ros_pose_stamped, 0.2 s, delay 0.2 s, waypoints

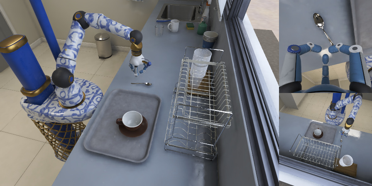R 418 235 977, 0 2 -100, -81 -59 -2, 20, tips 0 -20 132, 15 9 131, -15 8 131. Camera 671 -597 1660, -20 68 -70, 97 26 -3
pose: {position: {x: 0.4178, y: 0.2349, z: 0.9775}, orientation: {x: -0.890, y: 0.455, z: 0.005, w: 0.011}}
gripper: {position: 0.0200}
thumb: {thumb_x: 0.0000, thumb_y: -0.0200, thumb_z: 0.1318}
index: {index_x: 0.0148, index_y: 0.0088, index_z: 0.1313}
middle: {middle_x: -0.0146, middle_y: 0.0085, middle_z: 0.1311}

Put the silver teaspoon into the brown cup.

pose: {position: {x: 0.4170, y: 0.2307, z: 0.9492}, orientation: {x: -0.890, y: 0.455, z: 0.005, w: 0.011}}
gripper: {position: 0.0165}
thumb: {thumb_x: 0.0000, thumb_y: -0.0190, thumb_z: 0.1328}
index: {index_x: 0.0168, index_y: 0.0098, index_z: 0.1333}
middle: {middle_x: -0.0166, middle_y: 0.0094, middle_z: 0.1331}
